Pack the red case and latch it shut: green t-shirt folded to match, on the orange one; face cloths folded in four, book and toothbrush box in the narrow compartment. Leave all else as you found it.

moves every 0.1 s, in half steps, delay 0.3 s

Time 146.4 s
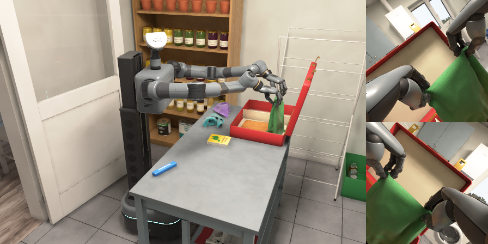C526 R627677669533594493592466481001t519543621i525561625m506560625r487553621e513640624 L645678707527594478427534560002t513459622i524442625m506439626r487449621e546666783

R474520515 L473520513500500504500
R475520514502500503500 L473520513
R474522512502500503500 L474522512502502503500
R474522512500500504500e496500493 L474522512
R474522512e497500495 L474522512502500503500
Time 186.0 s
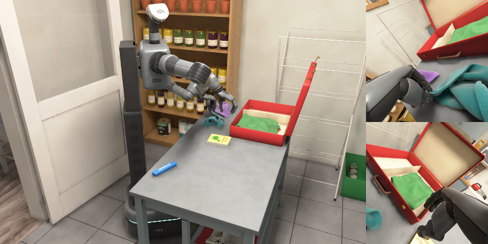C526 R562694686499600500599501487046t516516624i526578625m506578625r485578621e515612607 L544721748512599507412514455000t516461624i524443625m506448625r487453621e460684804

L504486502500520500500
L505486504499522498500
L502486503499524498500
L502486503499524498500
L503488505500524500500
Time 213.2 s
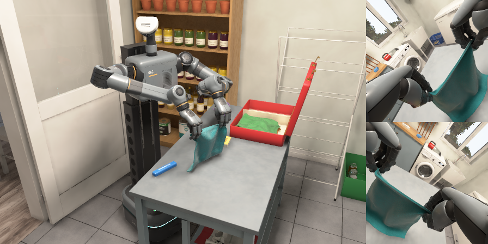C526 R510684589497600502574503433000t517545621i525558625m506557624r487552621e404610595 L546685618499600503450497587000t517460624i524444625m506449625r487453621e560666721

R524530470502500503500 L523530469503500501500
R524530470502500503500 L523530469503500501500
R524530470 L525530469503500501500
R524530470501500502500 L524530470502500503500
R523530469501500502500 L524530470501500502500
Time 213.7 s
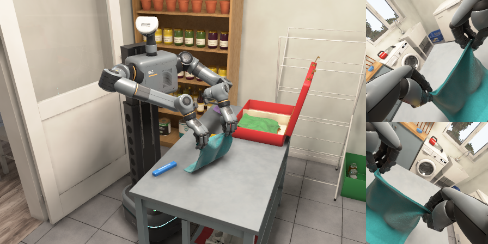C526 R516693580494600504574507433000t517545621i525558625m506557624r487552621e413614593 L553694609497600506450493587000t517460624i524444625m506449625r487453621e558666715

R522528471503500501500 L522530471501500502500
R522528471 L522528471503500501500
R521530474501500502500 L520528473
R520528473e533514503 L520528473
R520528473 L521528474
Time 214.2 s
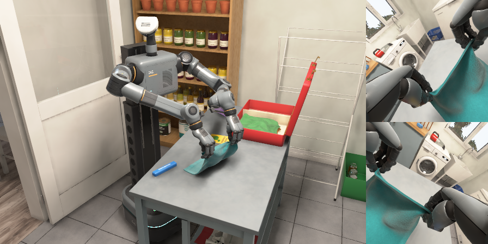C526 R523701572493599507574510433000t517545621i525558625m506557624r487552621e421619592 L559702601495600509450490586000t517460624i524444625m506449625r487453621e556666709

R520526475 L521528474
R518528476 L520528475
R520526475 L520526475
R518526476 L518526476
R518528476 L518526476
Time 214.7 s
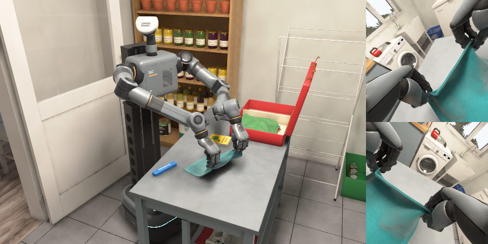C526 R529709565492599507574511433000t517545621i525558625m506557624r487552621e430624593 L565710594495599509451489586000t517460624i524444625m506449625r487453621e553665702

R518526476 L518524476
R516526477 L516526477
R516526477 L517526479
R516522480 L517522482
R510514489 L511512488
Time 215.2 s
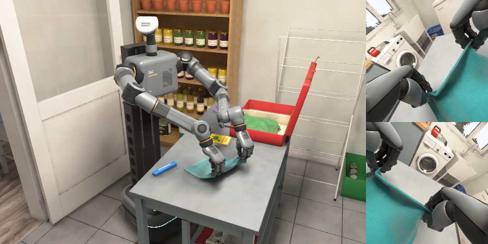C526 R534716559492599507574511433000t517545621i525558625m506557624r487552621e437631595 L570717588495599510451489586000t517460624i524444625m506449625r487453621e548664695

L502504496
hold
hold
hold
hold
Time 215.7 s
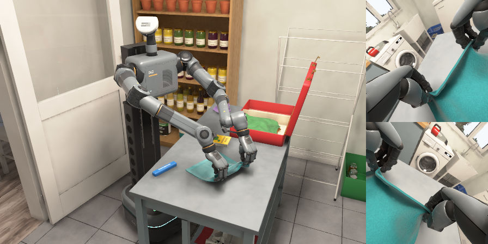C526 R537720555492599507574511433000t517545621i525558625m506557624r487552621e443636597 L573721584495599509451489586000t517460624i524444625m506449625r487453621e544663689

R494482506497500495500e482482490 L494484506496500498500
R488464515493500493500e464466485 L486466516491498497500e532510541
R481458522491498489500 L480460527487498494500
R476464530490498488500 L474464533486498493500
R469470537490498488500 L468468540486498493500
R465472542489498486500 L463472546485498491500
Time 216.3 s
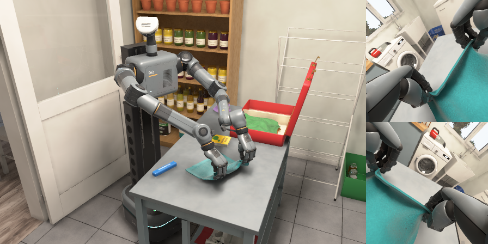C526 R535717556495600505574507433000t517545621i525558625m506557624r487552621e439632595 L572718586497600506450493586000t517460624i524444625m506449625r487453621e548664694

R459476548486498485500 L458478553484498489500
R455484553486498485500 L453484557482498490500
R455496555486498483500e431518500 L453496559482498490500e502532573
R455510553485496481500e436526504 L454510558481498489500e495532573
R457522552485496484500 L457520554481498489500e487536568
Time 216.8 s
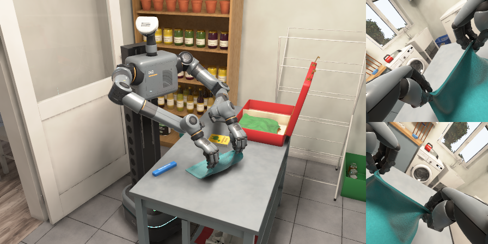C526 R527708566507599493575490435000t517545621i525558625m506558624r487552621e421629591 L563709596506599491448510585000t517460624i524444625m506449625r487453621e554672712

R459530548485498484500 L458528549481498489500e479538564
R465534542487498484500 L462532544482498490500e475536557
R470538534489498486500 L468538540485498491500e473530551
R476540530490496488500 L474540533487498492500
R480542525491496489500 L477540527488498493500
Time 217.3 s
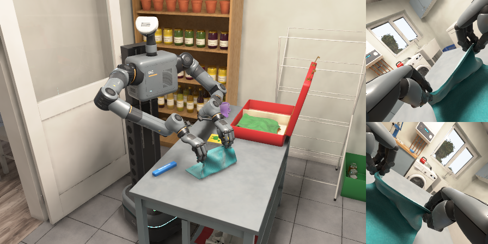C526 R516710580524595480573469439000t517545621i525559625m506558624r487552621e404637592 L551711610517595474449531580000t516460624i524443625m506449625r487453621e551681731

R484538520492498491500 L481538522490498495500
R486532516495500492500 L486532519491498494500
R487526513496500493500 L488528515492498495500
R490524511497498495500 L490526511493500497500
R494524509498498497500 L494522509496500498500
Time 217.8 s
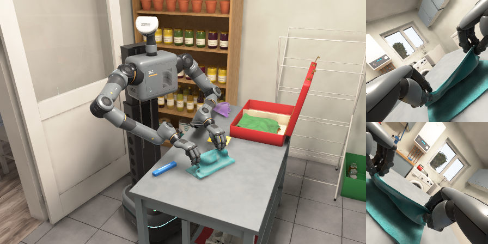C526 R510720587535589472570455444000t517545621i525559625m506558624r487552621e398647595 L544721618524590463450545574000t516459624i524443625m506449625r487453621e544688742

R495520508498500497500 L494520506e496502505
R497512502 L498512504499500498500
hold
L500500500
hold
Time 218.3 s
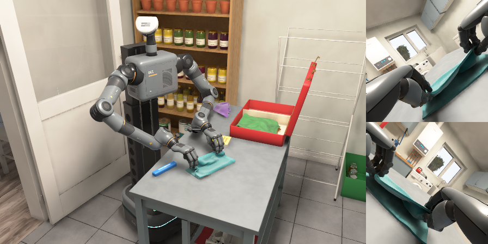C526 R508726590539587469568450446000t517545621i525559625m506558625r487552621e397653597 L542728621527587459451549572000t516459624i524443625m506449625r487453621e540691745

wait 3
R500498500t503517492i499484493m500492496r500501500 Lt504473488i499517493m500508496r500498500
Rt501503498i499493497m500498498r500505500 L501498502t502489495i499507497m500499498r499493500
R499498503t500492502i500499499m500501499r499507500 L501496502t501499499i500503499m500497499
R499496503t500484503i501506500m500507500r499511500 L498496501t500509500i500496499m500491500r499493499
R497496502501498502500t500486503i500503500m500504500r500505500 L497496502t500505500i500500499m500496500r500495500
R497496502t500487502i501508501m500508501r499508500 L497496502501500502500t501509500i501494500m500492501r499492500
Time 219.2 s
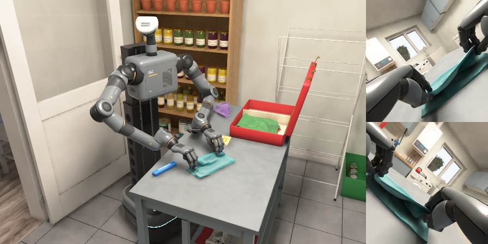C526 R508727590539587469568450446000t517544620i525559625m506558624r487555621e397653597 L542728621528587459452550572000t516459623i524443625m506447624r487449621e540691745

R498496504t500496500i500503500m500502500r500503500 L498496504t501504500i500497500m500497500
R499494503t500494500i501507500m500507500r499508500 L498494504t500507500i501493500m500493500r499491500
R498492504t500499500i500501500m500501500r500502500 L498494504t500501500i500498500m500498500r500496500
R498492504501500502500t500494500i501506500m500506500r499506500 L498492504501500502500t500506500i501493500m500493500r499493500
R496492505502500503500t500498500i500502500m500502500r500502500 L496490505503500501500t500502500i500498500m500498500r500498500
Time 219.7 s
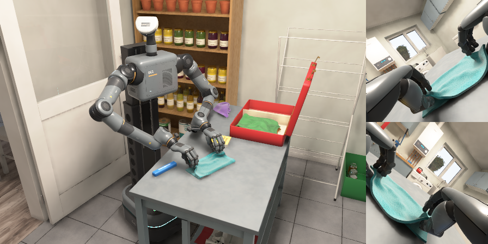C526 R507726591539587470569451447022t517527624i525565625m506565624r486565621e396652597 L541727622527587459451549572015t517469624i525438624m506438625r486439621e540691746

R494484506503500505500t500493500i501507500m500507500r499507500e498478494 L494484506507500503500t500507500i501493500m500493500r499493500
R492476510505500508500t500498500i500502500m500502500r500502500 L492476510509500506500t500502500i500498500m500498500r500498500
R492466510509500513500t500494500i501506500m500506500r499506500 L492466510513500508500t500507500i501493500m500493500r499493500
R493460512513500516500t500498500i500502500m500502500r500501500 L492460510515500509500t500502500i500498500m500498500r500498500
R494458509513500516500t500493500i501507500m500507500r499506500 L493458507516500511500t500507500i501494500m500493500r499493500
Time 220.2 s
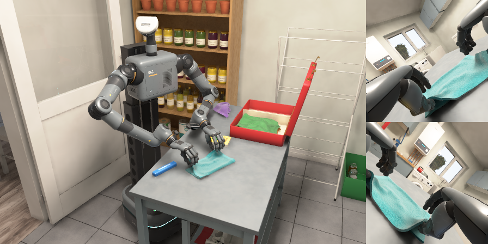C526 R506723592537589472570454446035t517521624i526573625m506573624r485573621e395650596 L540724623526589462450546574029t517476624i526430624m506430625r485430621e541690746

R496458505513500516500t500498500i500501500m500502500r500502500 L494460506519500511500t500502500i500499500m500498500r500498500e524482478
R499458503515502519500t500493500i501506500m500506500r499507500 L498458504520500513500t500507500i501494500m500494500r499494500
R499460503515500519500i500505500m500505500 L498460501519500511500t500509500i501492500m500492500r499492500
R499474503509500511500 L498474501513500508500t500508500m500493500
Rr500502500
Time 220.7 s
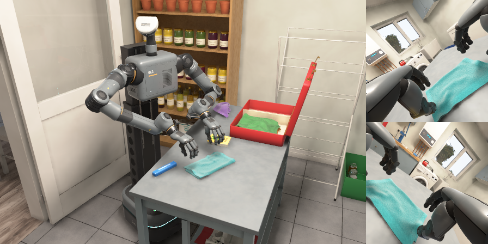C526 R504712594523596482575470441046t516515624i526578625m506579624r485578621e394639595 L538714626516596475446529579041t517482624i526425624m506424625r485424621e545687743

Lr500499500
hold
R498500497 L501500497500502500500t500499500i500501500m500501500r500501500
R487494484502502503500 L498498489503512501500
R477486468503504505500 L496494479503520501500m500501500r500502500
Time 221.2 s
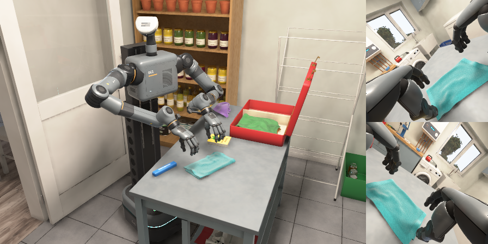C526 R503708595517598487577479440056t516511624i527583625m506583624r484584621e395633594 L537709626511598483445521581057t517490624i527417624m506417625r484416621e548685739

R471482462502506503500e475470509 L494494476504524502500t500495500i500502500m500501500
R469484460502506503500e472468509 L493494474506526501500t500498500m500502500r500502500
R471484462503506505500 L493494474506526501500t500496500i500503500
R471484462503506505500 L490496473504526502500t500499500i500501500m500502500r500502500
R470486465504506502500 L490498473504526502500t500497500i500502500
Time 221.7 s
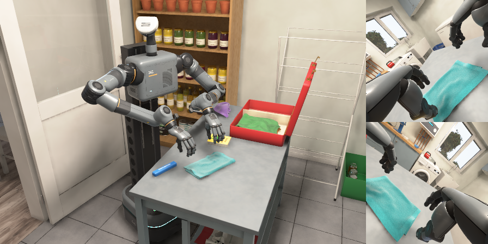C526 R498705588514598488576482437056t516511624i527583625m506583624r484584621e391629595 L536708622507598484457517589052t517487624i527419624m506418625r484418621e550682737

R470486465504506502500 L490498473506526501500t500501500i500500501r500502500
R470486465502506503500 L488498474506526501500t500496500i500503500m500501500
R470486465502506503500 L487498473504526502500t500499500i500502500m500502500r500502500
R471486466503506505500 L487498473503526501500t500496500i500502500
R471486466503506505500 L487498473504526500500t500500499m500502500r500502500
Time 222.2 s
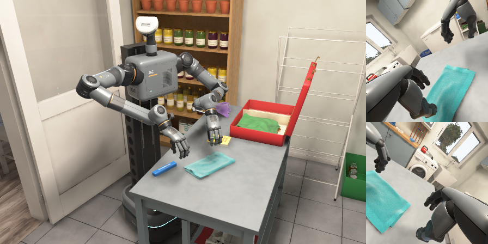C526 R490702578510599491573487432056t516511624i527583625m506583624r484584621e384623598 L534708615503599488480512597048t517485624i527420625m506420625r484420621e554677730

R471486466502508503500 L487498473504526500500t500501500
R472486468502508503500 L487500473504528500500t500501500
R472488468504508502500 L485500469504528500500
R469488467504508502500 L482502469505528497500
R466486465502510503500 L479504468505530497500
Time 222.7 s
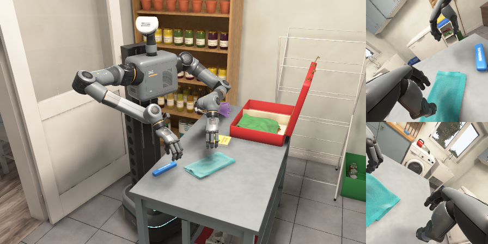C526 R483698569506600493568491428056t516511624i527583625m506583624r484584621e379619601 L530707607500600492505508600044t517483623i526423625m506422625r485423621e557672722

R464486463502510503500 L477506468503534498500
R464486463504510502500 L474508467503534498500
R464486466504512502500 L471510466505534497500
R464486466502512503500 L471512466505534497500
R467488467502512503500 L471514466505534497500
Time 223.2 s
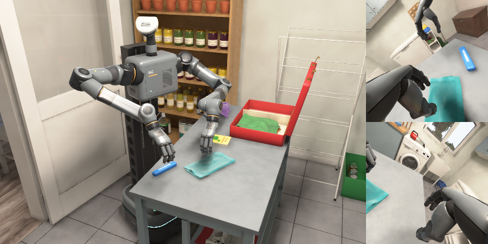C526 R474695560503600496562495422056t516511624i527583625m506583624r484584621e376616604 L525709599500600497534503594044t517483623i526423625m506423625r485423621e557666710

R469488470504510502500 L470514469503532498500
R473490472503508501500 L472516471503528498500
R475490476501508502500 L474518474503526498500
R479492483501508502500 L476518477503524498500
R485494488501506502500 L481518481502518499500
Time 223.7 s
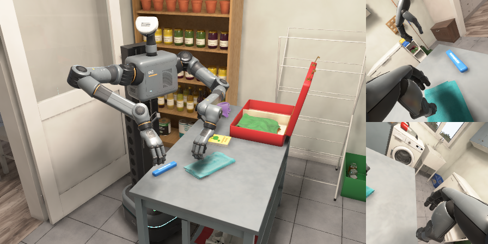C526 R465691551501600499554499416056t516511624i527583625m506583624r484584621e373613607 L517712590502600501561497579044t517483623i526423625m506423625r485423621e551661696

R490498492 L485518484502514499500
L487522487502510499500
R500500500 L491526489501508497500
L492530491501506497500
L491534494
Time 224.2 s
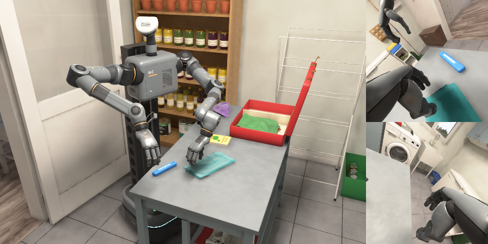C526 R461690547500600500550500413056t516511624i527583625m506583624r484584621e371613608 L512718584504600504574494567044t517483623i526423625m506423625r485423621e542660685

L492538495500502500500
L495536496500502500500
L498522497
L500508500
hold
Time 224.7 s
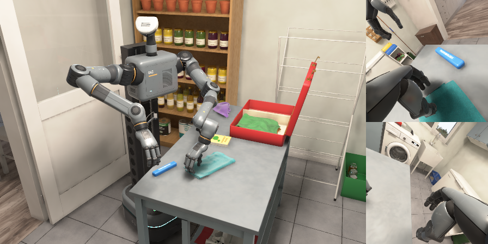C526 R461690547500600500550500413056t516511624i527583625m506583624r484584621e371613608 L509727582505600504577493564044t517483623i526423625m506423625r485423621e535661681

hold
hold
hold
L500504500
L500512500
L501518502
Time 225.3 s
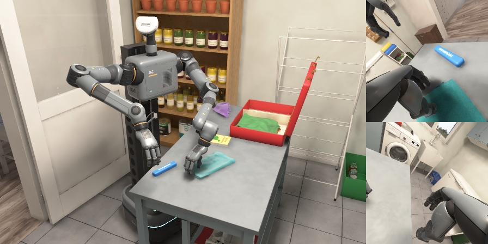C526 R461690547500600500550500413056t516511624i527583625m506583624r484584621e371613608 L509729582505600504577493563044t517483623i526423625m506423625r485423621e533662680

L501520502
L500518500
L500512500
L501510502
hold
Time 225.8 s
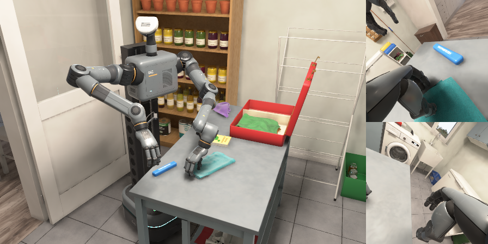C526 R461690547500600500550500413056t516511624i527583625m506583624r484584621e371613608 L510732582505600504577493563044t517483623i526423625m506423625r485423621e532663680

L501508502
hold
Li500499500
L501506502t500498500
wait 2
L504506502t500498500i500501500m500501500r500504500
L505506504497500502500t501491499i500505499m500503499r501506500
L506506506496500505500t501483498i499510499m500505499
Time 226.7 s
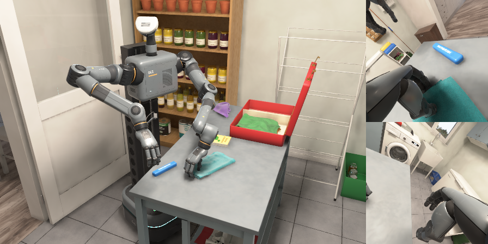C526 R461690547500600500550500413056t516511624i527583625m506583624r484584621e371613608 L509733582505600504577493563045t517484623i526423625m506423625r485423621e531663679

L506506506497500507500t502473494i499514497m500508498r500503500
L504506502496502505500t502474493i499513497m500508498r500503500
L504506502t503478493i499513497m500509499r500505500
L504504502t501489497r501506500
L505502504t501496500i500505500r501506500
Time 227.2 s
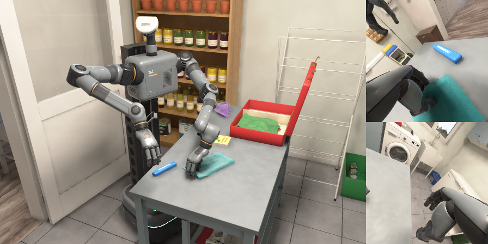C526 R461690547500600500550500413056t516511624i527583625m506583624r484584621e371613608 L510733583503600502577497563017t517466621i525435623m506429623r485429621e533664681

L506504506t500497500m500504500r501506500
L506506506t500501501i500504500m500503500r500505500
L506508506t500502501r500504500
L508508505t500504502i500503500m500502500r500503500
L508506505t500499500i500505499m500503500
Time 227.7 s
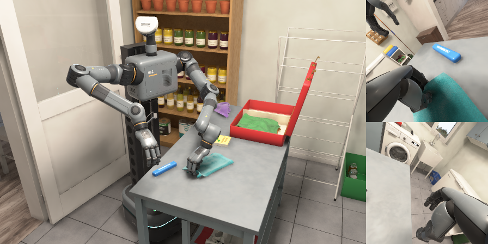C526 R461690547500600500550500413056t516511624i527583625m506583624r484584621e371613608 L511733584502600501578498563005t518458620i525438623m506436623r486438621e534665682

L509506506t500498500i500506499
R502500499 L509508506t501490497i499510497m500506499r500502500
L509508506t502486495i499512496m500507498
L509506506t502482492i499515494m500508497r500502500
L509508506t502481491m500508497r500502500
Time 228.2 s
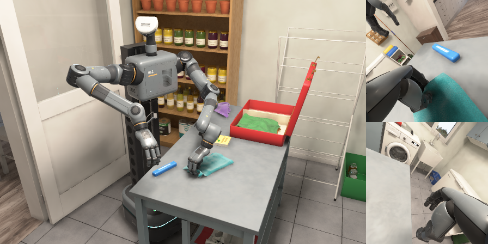C526 R460690547500600500550500413056t516511624i527583625m506583624r484584621e371613608 L512733584502600501578498563004t518460620i525440624m506438624r486441621e535666683

L508508505t503481491i499516494
L508508505
L508508505t503481491r500501500
Li499517494m500508497r500501500
Lt503480491
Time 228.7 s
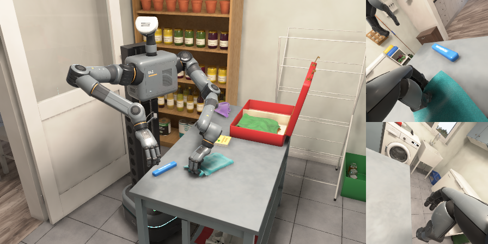C526 R461690547500600500550500413056t516511624i527583625m506583624r484584621e371613608 L513733585502600500578498563001t517458620i525440624m506440623r487444621e536666684

Lr500501500
Lm500509497r500501500
Lt503479490i499518493r500502500
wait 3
L507502503503498501500
L508494505
L509486506501500502500
L509480506
